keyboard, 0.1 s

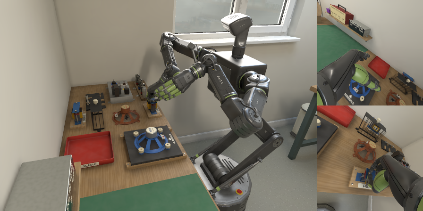R -18 610 1126, 0 100 -1, -100 0 -1, 0, tips 17 38 106, 19 56 109, 7 45 63, -10 43 56, -22 42 51. L 23 376 836, -77 56 31, 36 -1 93, 96, tips 15 12 123, 21 -106 124, 4 -106 125, -13 -107 122, -28 -104 102. Base. Camera 698, 1 49 87, 100 -2 0

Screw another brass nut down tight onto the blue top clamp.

R> d1 e12
